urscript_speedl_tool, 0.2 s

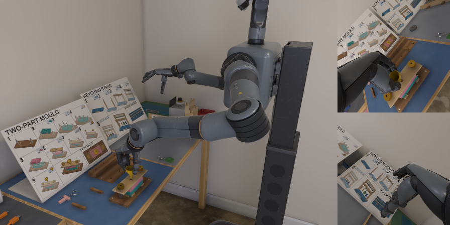R -83 409 1461, -49 86 11, -84 -50 19, 96, tips 17 -13 122, 29 106 123, 6 107 125, -18 107 121. L -143 578 901, 0 100 -1, 70 -1 -72, 31, tips 16 -21 123, 26 -70 125, 6 -68 125, -13 -42 59. Camera 682, 0 36 93, 100 -1 0

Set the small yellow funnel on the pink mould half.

speedl(in_tool([0.000, 0.000, 0.000, 0.00, 0.00, 0.00]), a=5) # right
rq_move(0) # right
set_thumb([0.000, 0.000, 0.000]) # right
set_index([0.000, 0.000, 0.000]) # right
set_middle([0.000, 0.000, 0.000]) # right
set_ring([0.000, 0.000, 0.000]) # right
speedl(in_tool([0.001, 0.001, 0.012, 0.00, 0.00, 0.00]), a=5) # left
rq_move(212) # left
set_thumb([0.000, 0.000, 0.000]) # left
set_index([0.000, 0.000, 0.000]) # left
set_middle([0.000, 0.000, 0.000]) # left
set_ring([0.000, 0.000, 0.000]) # left
